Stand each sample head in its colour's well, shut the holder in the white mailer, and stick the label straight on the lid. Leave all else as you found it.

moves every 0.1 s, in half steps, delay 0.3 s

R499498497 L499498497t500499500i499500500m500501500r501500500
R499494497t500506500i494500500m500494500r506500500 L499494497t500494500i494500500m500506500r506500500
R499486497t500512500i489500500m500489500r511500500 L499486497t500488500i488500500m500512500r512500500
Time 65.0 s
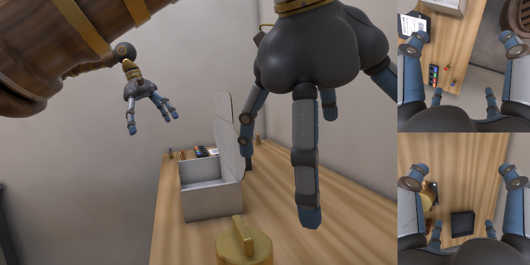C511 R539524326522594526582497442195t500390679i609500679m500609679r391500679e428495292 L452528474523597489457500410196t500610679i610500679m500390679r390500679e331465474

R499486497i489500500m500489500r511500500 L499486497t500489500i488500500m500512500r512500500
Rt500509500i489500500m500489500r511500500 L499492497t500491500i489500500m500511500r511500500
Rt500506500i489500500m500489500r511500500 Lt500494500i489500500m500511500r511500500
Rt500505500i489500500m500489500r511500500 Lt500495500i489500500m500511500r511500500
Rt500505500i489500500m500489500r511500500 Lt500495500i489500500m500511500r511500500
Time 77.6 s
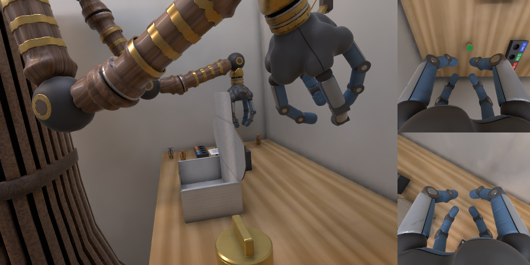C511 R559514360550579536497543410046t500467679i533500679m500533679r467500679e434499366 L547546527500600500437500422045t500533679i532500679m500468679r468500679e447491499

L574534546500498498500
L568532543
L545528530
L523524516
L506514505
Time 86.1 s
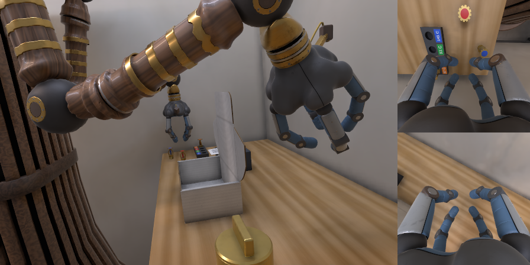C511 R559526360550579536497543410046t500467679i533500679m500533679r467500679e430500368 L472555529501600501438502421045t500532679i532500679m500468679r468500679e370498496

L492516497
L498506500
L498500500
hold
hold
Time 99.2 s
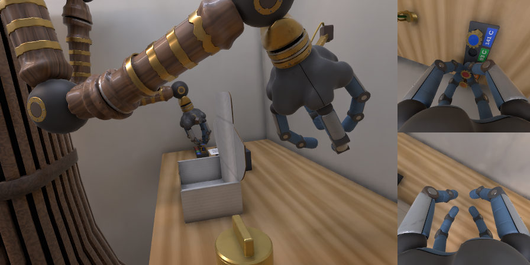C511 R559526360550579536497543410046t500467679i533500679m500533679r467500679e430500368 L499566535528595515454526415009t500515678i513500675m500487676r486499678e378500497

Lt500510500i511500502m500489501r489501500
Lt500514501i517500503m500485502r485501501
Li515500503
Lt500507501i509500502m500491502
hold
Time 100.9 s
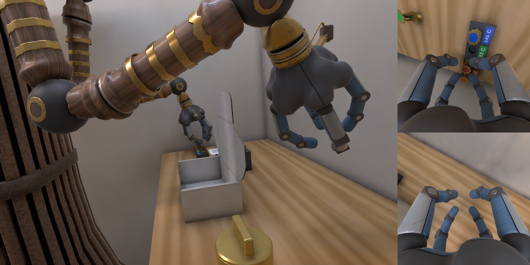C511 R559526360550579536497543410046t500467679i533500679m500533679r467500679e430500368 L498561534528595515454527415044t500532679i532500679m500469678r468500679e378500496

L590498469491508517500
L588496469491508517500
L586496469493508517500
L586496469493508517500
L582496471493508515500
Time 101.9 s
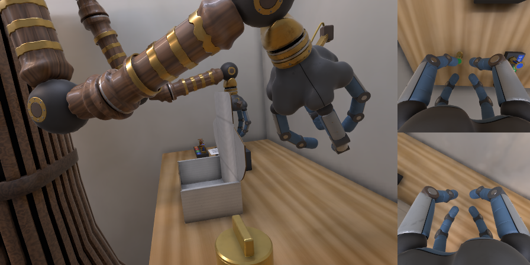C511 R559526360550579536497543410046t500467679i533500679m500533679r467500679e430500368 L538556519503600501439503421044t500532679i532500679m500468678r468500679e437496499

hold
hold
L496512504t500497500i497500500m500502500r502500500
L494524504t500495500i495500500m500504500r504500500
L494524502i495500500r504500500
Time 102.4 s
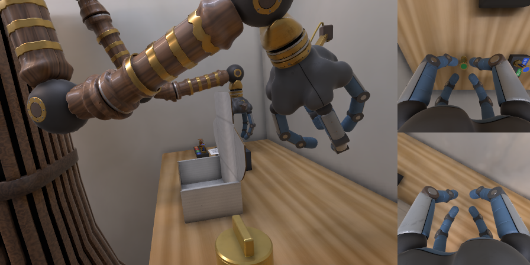C511 R559526360550579536497543410046t500467679i533500679m500533679r467500679e430500368 L542559518500600500438500422044t500532679i532500679m500468678r468500679e440494499

L496516502t500495500i495500500m500504500r504500500
Lt500495500i495500500m500504500r505500500
L498500500t500495500i495500500m500504500
Lt500495500i494500500m500504500r505500500
Lt500495500i494500500m500505500r505500500
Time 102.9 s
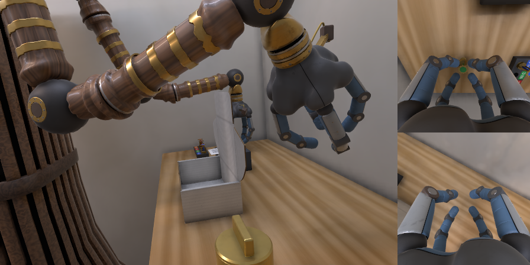C511 R559526360550579536497543410046t500467679i533500679m500533679r467500679e430500368 L542564518500600500438500422035t500527679i527500679m500472679r471500679e439495499

Lt500495500i494500499r505500500
Lt500499500i494500499m500505500r505500500
L498494500i499500500m500500499r502500500
L498476500t500496498i494500497m500506497r505500497
L494458502t500492496i490500495m500509495r509500495
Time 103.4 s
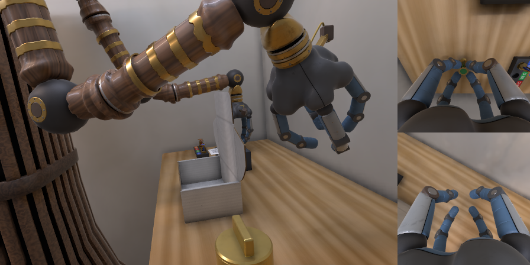C511 R559526360550579536497543410046t500467679i533500679m500533679r467500679e430500368 L542564518500600500438500422023t500520679i521500680m500477679r478500679e439495499

L470448506t500490495i486500492m500513494r512500493
L441448509t500492496i489501494m500511495r510500495
L415468513m500509495
L397488516i494501497m500508496
L389500519r507499496
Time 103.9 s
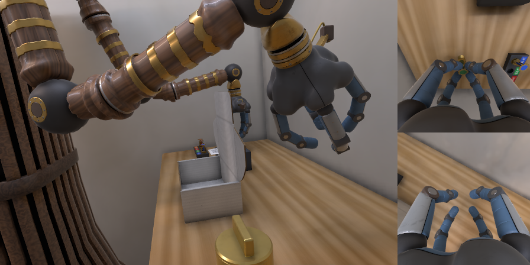C511 R559526360550579536497543410046t500467679i533500679m500533679r467500679e430500368 L540556519500600500438500422016t500516678i515499677m500481678r483500677e437496499

L391502519
L395502517
L405504516
L435518511
L470530504
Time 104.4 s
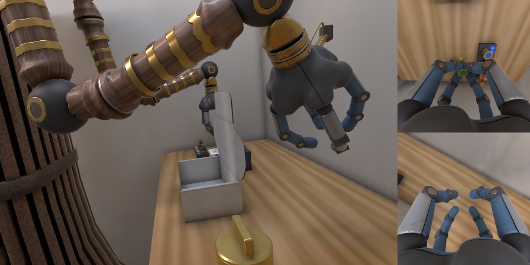C511 R559526360550579536497543410046t500467679i533500679m500533679r467500679e430500368 L513552523501600500438501422014t500516677i515500677m500482677r483501677e412501499

L490522501
hold
hold
Lt500497498i498502499m500505498r503498499
L498498500502500502500
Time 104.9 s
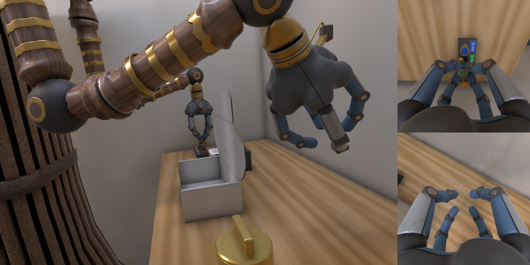C511 R559526360550579536497543410046t500467679i533500679m500533679r467500679e430500368 L498556525500600500438500422014t500516677i515500677m500482677r484500677e399502498

L496502498509500511500
L496506496516500519500r503499498
L498508494518500521500
L498508494516500519500
L498520496509500511500t500495498i495501498m499507496r505500497
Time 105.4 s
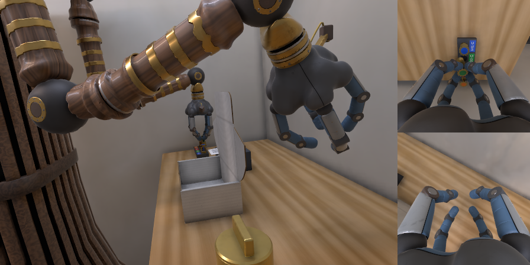C511 R559526360550579536497543410046t500467679i533500679m500533679r467500679e430500368 L498557525496600503438500422015t500516677i515500677m500482677r483499677e400502498

L498532500t500496498i497501499m499505497r503500498
L496530502
L496520502i496501498m500506497r504500498
L498510500i497501498m500505497r503500499
hold
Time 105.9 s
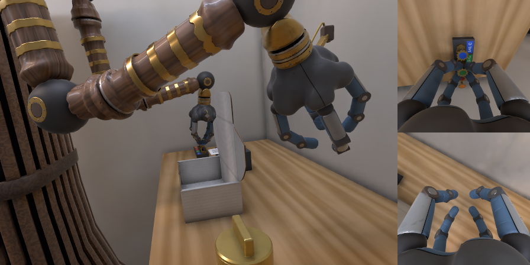C511 R559526360550579536497543410046t500467679i533500679m500533679r467500679e430500368 L498562524483598514438500422014t500516677i515500677m500482677r483500676e406502498

L498498500
hold
Lt500497499i498501499m500504498r502500499
Lt500499500i499500500m500501500r501500500
Lt500501500i501500500m500499500r499500500
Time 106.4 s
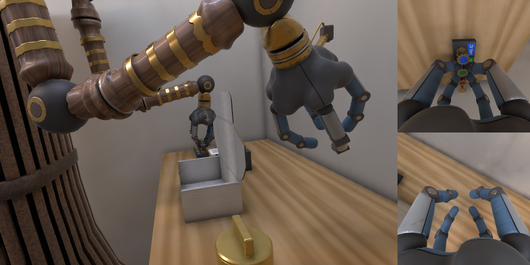C511 R559526360550579536497543410046t500467679i533500679m500533679r467500679e430500368 L497565524484598513438500422015t500516677i515500677m500482677r483500677e406502498

Lt500501500i501500500m500499500r499500500
Lt500502500i502500500m500498500r498500500
Lt500503500i503500500m500497500r497500500
Lt500507500i507500500m500493500r493500500
Lt500513501i513500501m500487501r487500501
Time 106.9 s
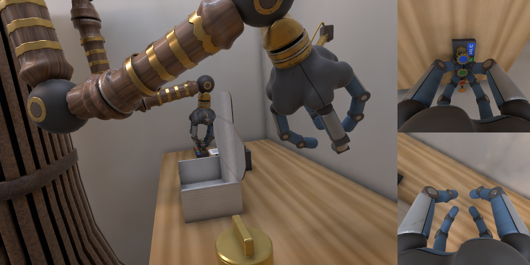C511 R559526360550579536497543410046t500467679i533500679m500533679r467500679e430500368 L497565524484598513438500422017t500517678i516500678m500480677r483500677e406502498

Lt500517501i518500501m500483501r482500502
Lt500520501i521500501m500480501r479500502
Lt500519500i521500501m500480501r479500501
Lt500519500i521500500m500479500r479500500
Lt500518500i520500500m500480500r480500500
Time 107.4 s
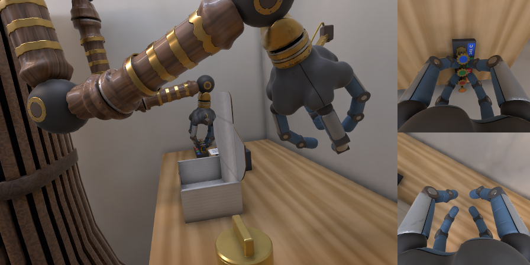C511 R559526360550579536497543410046t500467679i533500679m500533679r467500679e430500368 L497565524484598513438500422041t500530678i528500678m500469678r471500678e406502498

Lt500515500i516500500m500485500r485500500
Lm500492500
hold
hold
hold
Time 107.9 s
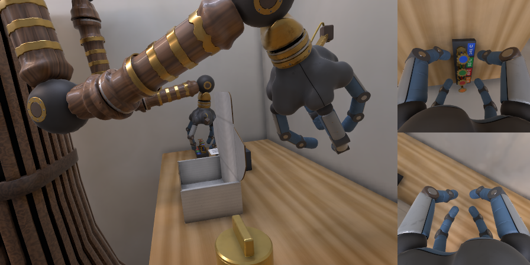C511 R559526360550579536497543410046t500467679i533500679m500533679r467500679e430500368 L497565524484598513438500422099t500558679i558500679m500440678r441500679e406502498

hold
L495502506496500494500
L491506513491500489500
L489510519487500485500
L488512521484500481500
L488510521487500483500
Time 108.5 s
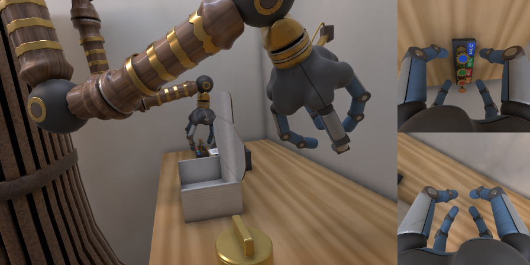C511 R559526360550579536497543410046t500467679i533500679m500533679r467500679e430500368 L497565525486598511438500422106t500563679i562500679m500437679r438500679e405502498

L491506515491500487500
L495504508
hold
hold
L498498498
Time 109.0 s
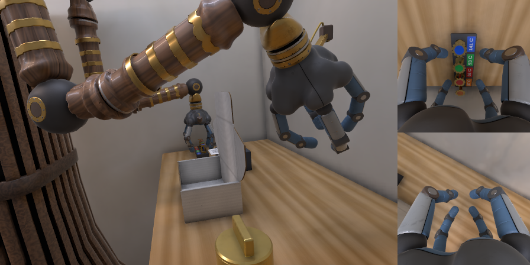C511 R559526360550579536497543410046t500467679i533500679m500533679r467500679e430500368 L495568530500600500438500422106t500563679i562500679m500437679r438500679e396502498

hold
hold
L498516500t500495500i495500500m500505500r505500500
L500530500
L500526500t500495500r505500500
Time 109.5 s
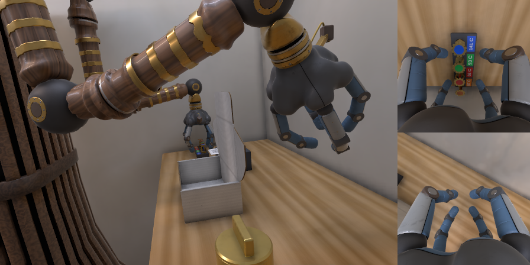C511 R559526360550579536497543410046t500467679i533500679m500533679r467500679e430500368 L495568529500600500438500422106t500563679i562500679m500437679r438500679e396502498

L498516500t500495500i495500500m500505500r505500500
Lt500495500i495500500m500505500r505500500
Lt500495500i495500500r505500500
Lt500495500i495500500m500505500r505500500
Lt500495500i495500500m500504500r505500500
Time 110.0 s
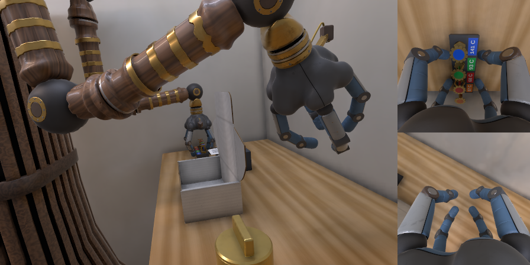C511 R559526360550579536497543410046t500467679i533500679m500533679r467500679e430500368 L495574529500600500438500422094t500556679i557500679m500443679r443500679e396502498

Lt500495500i495500500m500504500r505500500
Lt500501500i501500500m500499500r501500500
Lt500493498i489500497m500511497r510500497
Lt500485495i478500493m500522493r521500493
L498498500t500478492i469500489m499531489r529500489
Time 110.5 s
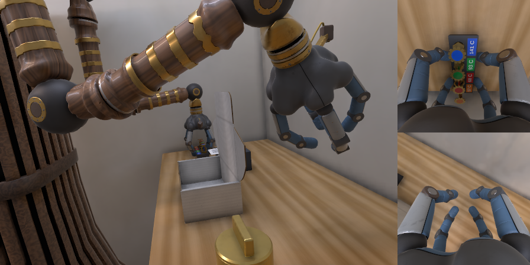C511 R559526360550579536497543410046t500467679i533500679m500533679r467500679e430500368 L495574529500600500438500422084t500551679i552500679m500447679r449500679e396502498

L500480500i472502490m498527490r527498490
L500458500i474505490m495524491r524495491
L498440500i475509490r523492491
L498428500i475510490m493522491r522491491
L498422500i475511490
L498426500i475512490r522490491
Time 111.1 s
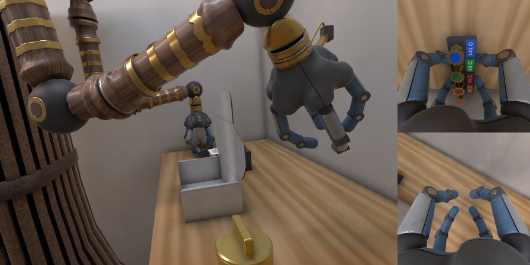C511 R559526360550579536497543410046t500467679i533500679m500533679r467500679e430500368 L495571529500600500438500422072t500546678i547495678m504455677r455505677e396502498

L500440500
L500454500i475513490m492522492r522489492
L498474500i474514490m491522492r522488492
L498490500
Li474516490m490522492r523487491
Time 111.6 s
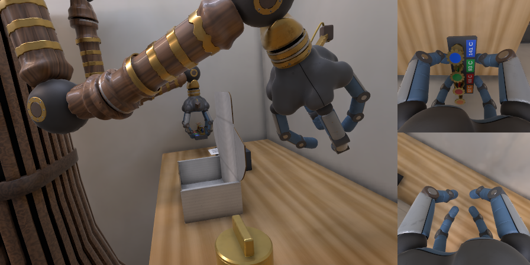C511 R559526360550579536497543410046t500467679i533500679m500533679r467500679e430500368 L495551529500600500438501422072t500546678i547496678m504454677r455504677e397502498

hold
Li474517489m489522491r523486490
hold
Li474518489m488523491r522485491
L498498500
hold
Li474519489m487522491r523484491
hold
Lm486523491r523483491
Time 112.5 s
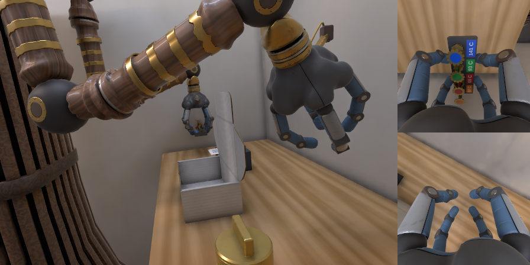C511 R559526360550579536497543410046t500467679i533500679m500533679r467500679e430500368 L495548529500600500438500422073t500546678i547496678m504454677r455503677e398502498

B497498500
Lt501483494m485523491r523482490 B490494500
B479487501
B468480501
Lt501483494m484523491 B459475501
B453471502
Lt501483494m483523491 B449468502
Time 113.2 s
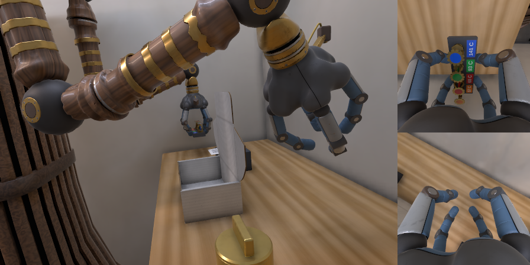C511 R556527358549579536497543410046t500467679i533500679m500533679r467500679e426500365 L492549527499600500438499422073t500546678i548497678m504454677r455503677e394502495

B448468502
B450470501
Lt501483494m482523490 B454472501
B460475501
B468480502
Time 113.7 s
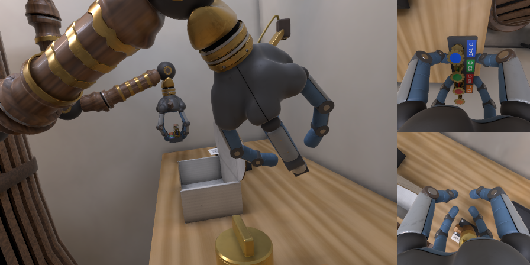C511 R531526339549579536497543410046t500467679i533500679m500533679r467500679e402500346 L465548508500600500438500421073t500546678i547496678m504454677r455503677e369502476

B478486501
B489493500
R502500506500500500500
hold
hold
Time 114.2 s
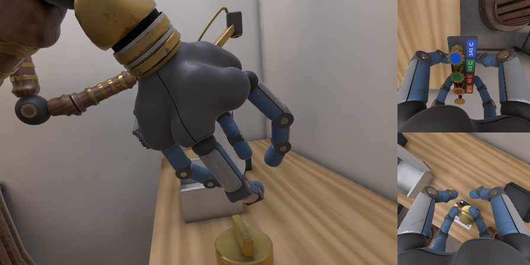C511 R512526324549579537498544410046t500467679i533500679m500533679r467500679e384500332 L446548493500600501439501421073t500546678i547496678m504454677r455503677e351502462

hold
hold
hold
hold
hold
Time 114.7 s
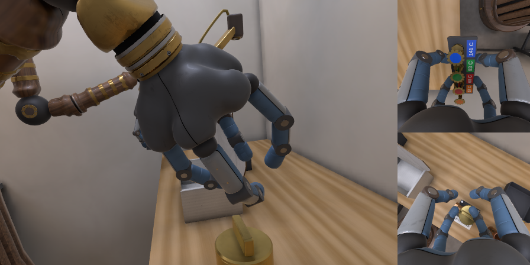C511 R513527325549579537498543410046t500467679i533500679m500533679r467500679e383500331 L447549494500600500439500421073t500546678i547496678m504454677r455503677e350502461

Lt501483494m481523490
Lt501483494
L503496490t501483494
L510496473t501483494
L525496452t501483494
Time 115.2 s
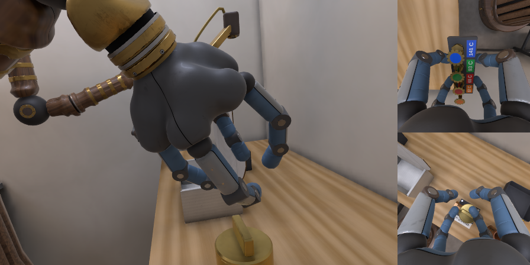C511 R512526324549579537498544410046t500467679i533500679m500533679r467500679e383500331 L446548493500600500439500421073t500546678i547496678m504454677r455503677e350502461

L537496433t501483494
L545496421t501483494
L548496416t501483494
L548496414t501483494
L548494416t501483494
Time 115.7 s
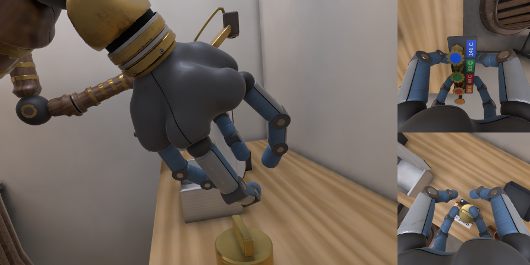C511 R512526325549579537498544410046t500467679i533500679m500533679r467500679e383500331 L452549483500600500439500421073t500546678i547496678m503454677r455503677e353502461

L546496417t501483494
L546496415t501483494
L548496416t501483494
L548496416t501483494
L548496414t501483494
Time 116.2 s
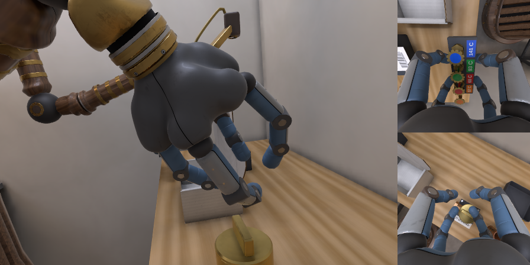C511 R512526324549579537498544410046t500467679i533500679m500533679r467500679e383500331 L466549460499600501439500421073t500546678i547496678m503454677r455503677e364501459

L548494416t502483494
L548494416t502483494
L546494417498502498500t502483494
L544496419t502483494
L545496423t502483494
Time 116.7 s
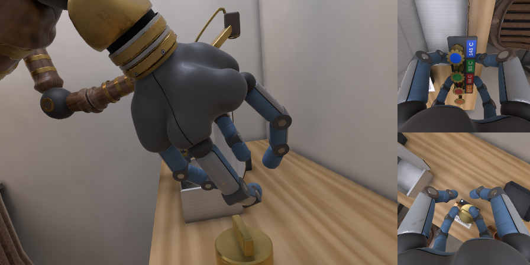C511 R512526324549579537498544410046t500467679i533500679m500533679r467500679e383500331 L480549436499600501439500421073t500546678i547496678m503454677r455503677e380498454

L536494437t502483494
L525494456t502483494
L512496477t502483494
L502494494t502483494
Lt502483494
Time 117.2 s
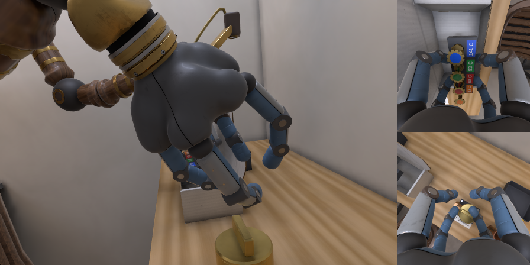C511 R512527324549579537498544410046t500467679i533500679m500533679r467500679e383500331 L493549413499600501438500421073t500546678i547496678m503454677r455503677e395492447

Lt502483494
Lt502483494
Lt502483494
L500502502t502483494
L502518504t502483494
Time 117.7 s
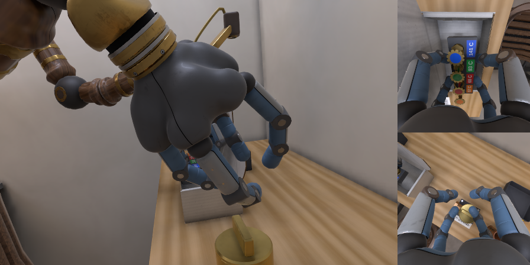C511 R512526324549579537498544410046t500467679i533500679m500533679r467500679e383500331 L495548410500600500438500421073t500546678i547496678m503454677r455503677e397491446

L504538506t502483494
L504560506t502483494
L506570506t502483494
L506568504t502483494
L504558502t502483494
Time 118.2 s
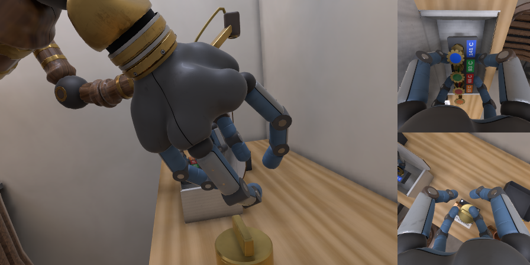C511 R512526324549579537498544410046t500467679i533500679m500533679r467500679e383500331 L496553411500600500438500421073t500546678i547496678m503454677r455503677e398491446

L500540500t502483494
L498522502t502483494
L498508502t502483494
Lt502483494
Lt502483493
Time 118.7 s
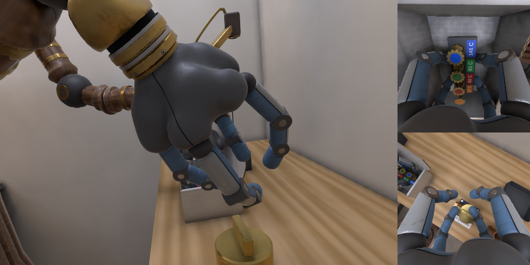C511 R512527324549579537498544410046t500467679i533500679m500533679r467500679e383500331 L497571411499600500438500421073t500546678i547496678m503454677r455503677e399490445

Lt502483493
L498498502t501488496i481513493m487517494r517487494
Lt500496499i494504499m496505499r505496499
Lt500501500i501500500m500499500r499500500
Lt500501500i501500500
Lt500502500i502501500m499498500r498499500
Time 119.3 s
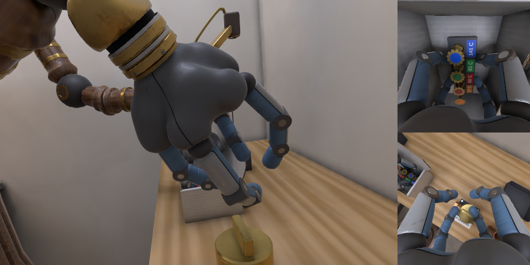C511 R512526324549579537498544410046t500467679i533500679m500533679r467500679e383500331 L498573411500600500438500421073t500546678i547496678m503454677r455503677e399490445

Lt500502500i502501500m499498500r497498500
Lt500504500i504502500m498496500r495498500
Lt500504500i504502500m498496500
L496498500t500504499i504501499m499497500r496499500
Li504500499m500499500
L498494500r499500500
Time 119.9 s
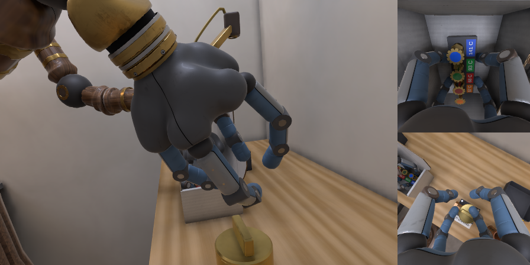C511 R512526324549579537498544410046t500467679i533500679m500533679r467500679e383500331 L498573411500600500438500421080t500550678i550496678m504451678r451503678e399490445

L498474502r501500500
L496452500
L494436500
L492422503t500500501i500500501r499500500
L488410505i499501501m498498501r498499501
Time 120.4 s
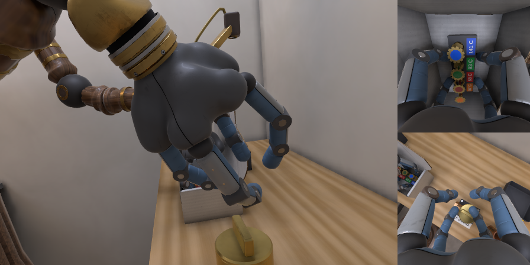C511 R512526324549579537498544410046t500467679i533500679m500533679r467500679e383500331 L497572411500600500438500421085t500553677i553498677m503448678r448503678e399490446

L485408511498506498500t500500501i499502501r497498501
L478430532493516492500m498498501
L474454552491526489500i500502500
L472472562491530489500t500501500m499499500r499499500
R496496504500498500500 L474482564491532487500
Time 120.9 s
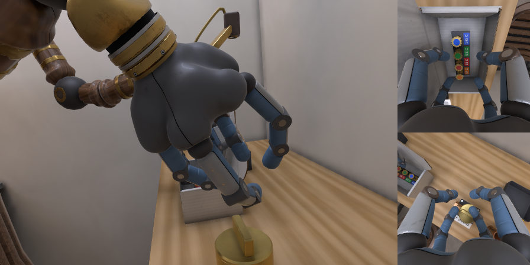C511 R512526324549579537498544410046t500467679i533500679m500533679r467500679e383500331 L496551411501600500438500422087t500554678i555497678m502447678r447502678e396492447

R501496514500492500500 L474486562491532487500
R504496526500484500500 L476486562491530487500
R507494540502474500500 L476484560491530487500
R509490549502468498500 L476484560491530487500
R510490553502466498500 L480484560491530485500
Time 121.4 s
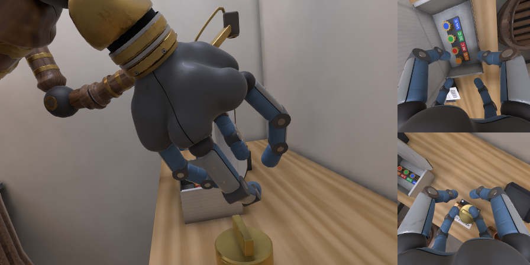C511 R512526326548579538500544410046t500467679i533500679m500533679r467500679e384500331 L489540427513598488418504443090t500555678i554500678m500446679r446500679e381498455

R508490554502466500500 L484484559489532485500
R508490552502466500500 L492482557489532487500
R510490553502464498500 L500478552491530487500
R512492553502464498500 L509478549491530487500
R512492551502466500500 L519476547489530485500
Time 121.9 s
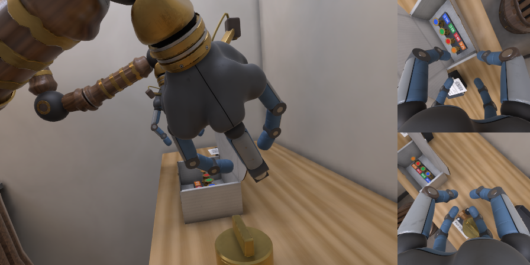C511 R515524339536578552526545415046t500467679i533500679m500533679r467500679e392498328 L484536443521594474406513469090t500555678i555500678m500446679r445500679e369500459

R510490551502466500500 L529474544489530485500
R510492553502466500500 L535472542491530487500
R510504557502468500500 L543470539491530487500
R510516559502470498500 L547470539491530485500
R505520548502478498500 L549470537491530485500
